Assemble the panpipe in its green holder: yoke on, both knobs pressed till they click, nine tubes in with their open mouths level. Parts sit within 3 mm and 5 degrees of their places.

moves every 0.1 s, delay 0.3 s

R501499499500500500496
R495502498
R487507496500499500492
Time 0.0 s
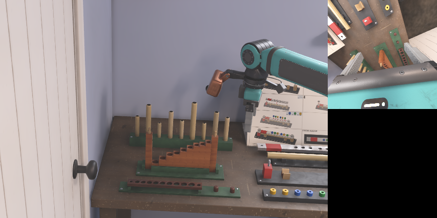C527 R575705621500600500473500404110

R474514493500497500500
R463521491500496500492
R454527490500495500500
R450530489500495500492
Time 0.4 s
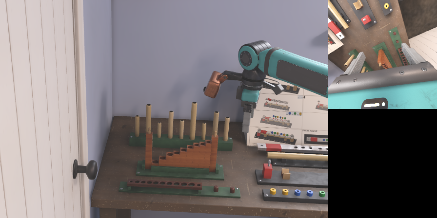C527 R573707621500600500474500403098

R448530488500494501500
R448530488500494501492
R448530488500494501500
R448530488500495501491
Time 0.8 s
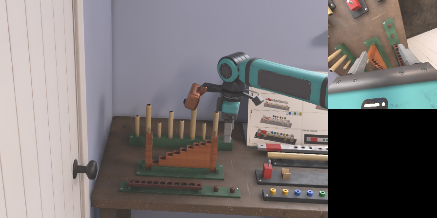C527 R556717618501600500480500402082

R447531488500495501500
R447530488500495501492
R447530489500495500500
R448530489500494500495
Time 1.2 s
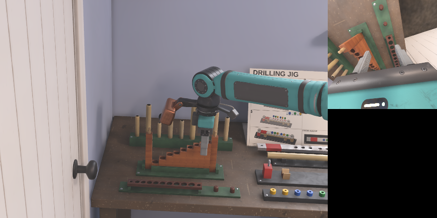C527 R537728614500600500487500401065

R453533490500495501500
R460535491500496501500
R473533493500497501500
R485528496
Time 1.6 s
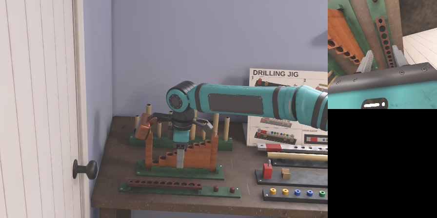C527 R518740610501600500493500400052

R495518497
hold
hold
R501499499
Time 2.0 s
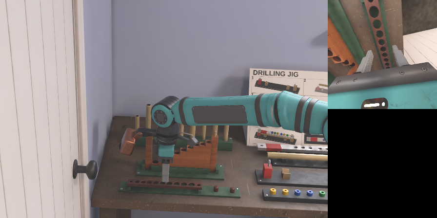C527 R509751608500600500497500400052

hold
hold
hold
R501498499
R501497499
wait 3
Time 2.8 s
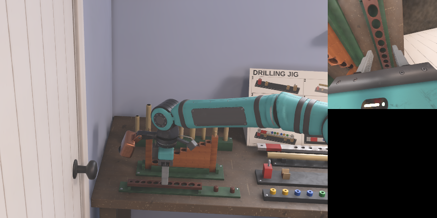C527 R509753608500600500497500400052

R501508499500500500496
R501517499
R501523499
R500520499
R501512499
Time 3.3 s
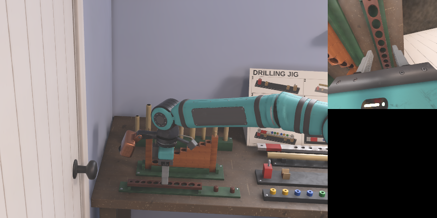C527 R509753608500600500497500400048

hold
hold
hold
R500498499500500500460
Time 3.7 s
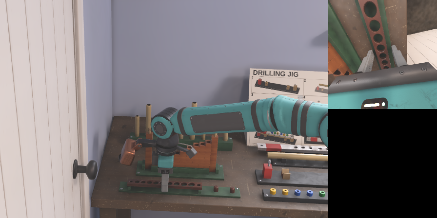C527 R509761608500600500497500400048

R500498499500500500460
R500499499500500500460
R500499499500500500490
R501499499500500500490
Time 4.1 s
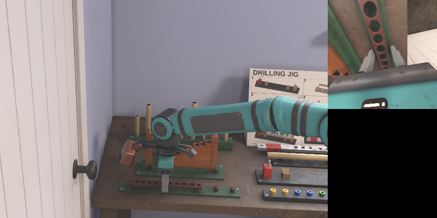C527 R509761608500600500497500400032

R501499499500500500490
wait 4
R500488500
R500475500500501500500
R500458500500503500500
R501447499500506500500
R500439499500511500500
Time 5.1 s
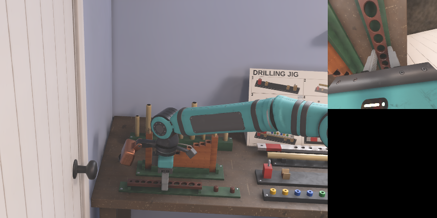C527 R509758608500600500497500400028

R500435499500516500500
R501436501500523500500
R502440503500528500500
R504453506500534500500
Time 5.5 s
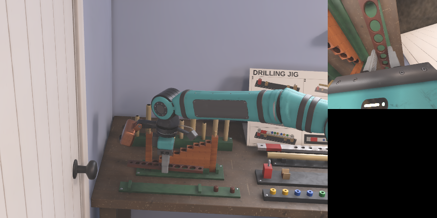C527 R509741608500600500488500401028

R505469509500537500500
R507484512501539499500
R507493514501540499500
R507497514501540500500
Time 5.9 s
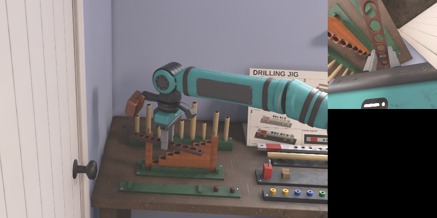C527 R509721610500600499453499412028

R507498514500540500500
R507498513500540500500
R507498513500540500500
R507498514500540500500
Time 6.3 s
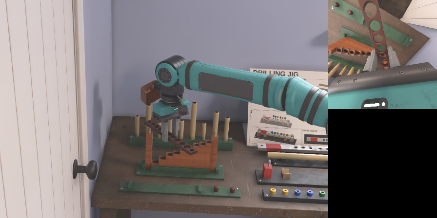C527 R511719615500600500417500445028

R508498514501540500500
R507498514500540499500
R507498513500540499500
R507498513500540500500
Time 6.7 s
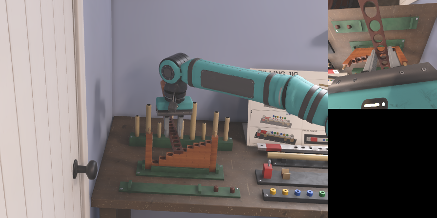C527 R514719620499600499400499491028

R508498513501539500500
R508497513501539500500
R507497514500539499500
R507498514500540499500
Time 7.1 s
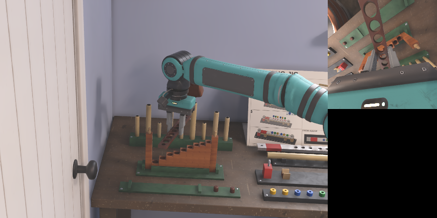C527 R516719625500600500409500540028

R507498514500540500500
R507498513500540500500
R507497513500540500500
R507498513500538500500
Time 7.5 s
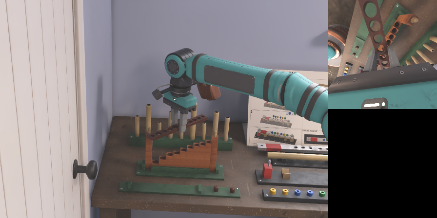C527 R519718631500600500444500583028

R506500512500535500500
R505505508500526500500
R503510505500517500500
R502509502
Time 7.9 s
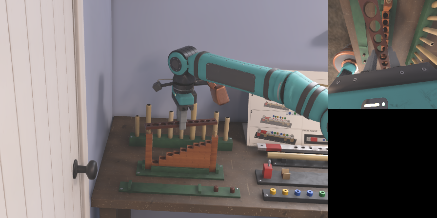C527 R521718636500600500483500598028

hold
R501500499
hold
R501499499500501500500
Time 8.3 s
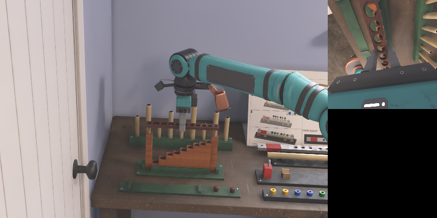C527 R522722638500600500503500600028

R501498499
hold
hold
R501503498
R501508498
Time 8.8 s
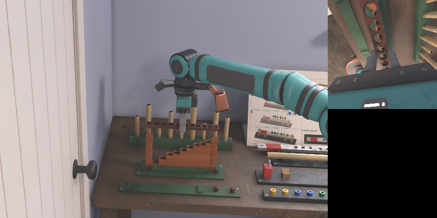C527 R522722638500600500504500600028

R501512498
R501512499
R501511499
R501510499
R501507499
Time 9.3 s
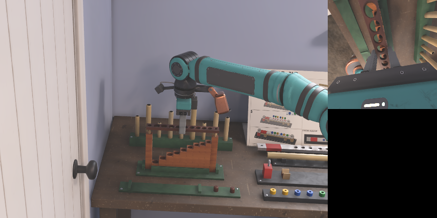C527 R522724638500600500504500600028

hold
hold
R501499499500500500516
hold
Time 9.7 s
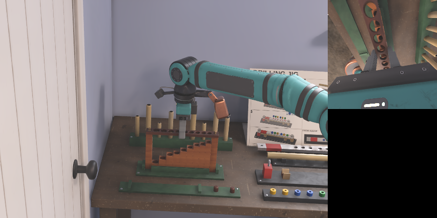C527 R522728638500600500504500600029

hold
hold
R500497499
R500487499
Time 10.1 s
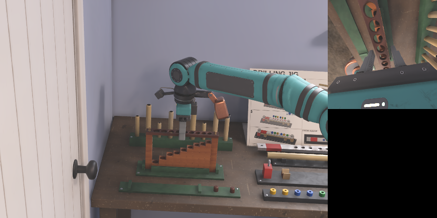C527 R522729638500600500504500600044

R501477498500499499500
R506471494501492497500
R511474489501484494497
R516486485501475491500
R519498483502471489500
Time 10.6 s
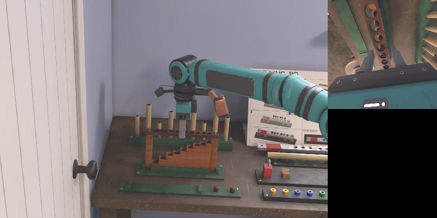C527 R522725638500600500503500600045

R520507482503468488500
R520508482505468488500
R520508483506468489500
R519508483507468490496
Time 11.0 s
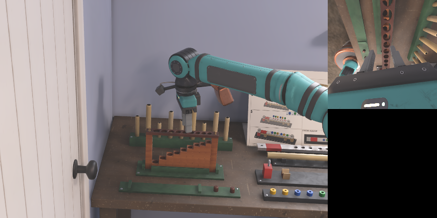C527 R527720634509600502478500597042

R519509483508468490500
R518510484509467491500
R518513484510468492500
R517515484511468494500
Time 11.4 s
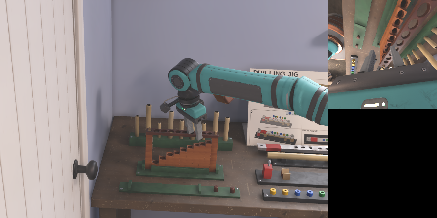C527 R533723628520597515441500581037

R516517484511468495500
R515518484512468496500
R515521484512468497500
R514523484512468498500
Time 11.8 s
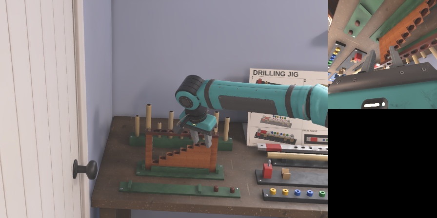C527 R540728623520592534414500551038

R514524483512468499500
R513524483512468500500
R513525482512467502500
R512525482512467504500
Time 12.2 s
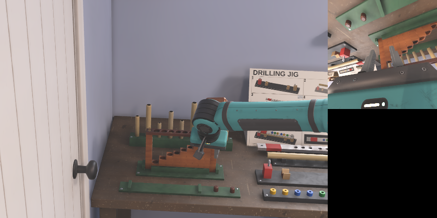C527 R545736617507585553401500514038

R511525481511469505500
R510522482510471505500
R508518485508477504500
R507512490505483504500
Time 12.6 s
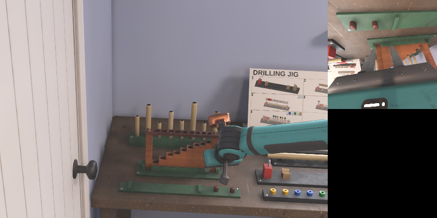C527 R549745611483576563404500473038

R504506494
hold
hold
R500499499500500500500
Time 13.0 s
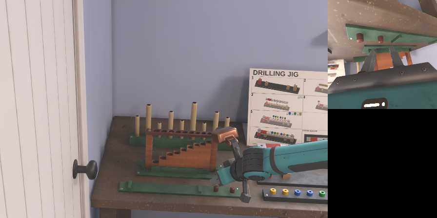C527 R552752606460568562416500445038

hold
hold
R499506503
R497513506
R495518508
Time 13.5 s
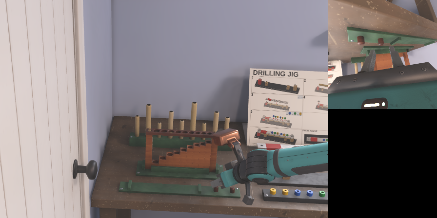C527 R552753605457567561418500443038

R495516507
R497509505
R499503502
hold
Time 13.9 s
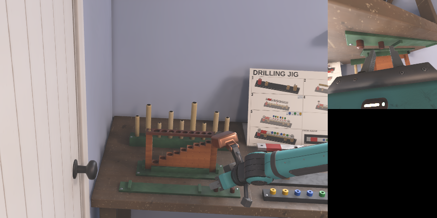C527 R551757607458567561418500443038

hold
hold
R501499500501500500462
hold
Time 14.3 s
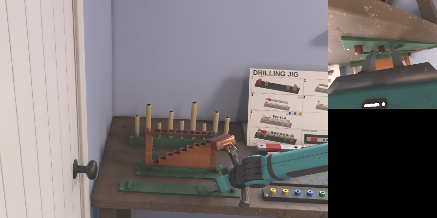C527 R550759608457567561418500443038

hold
hold
hold
hold
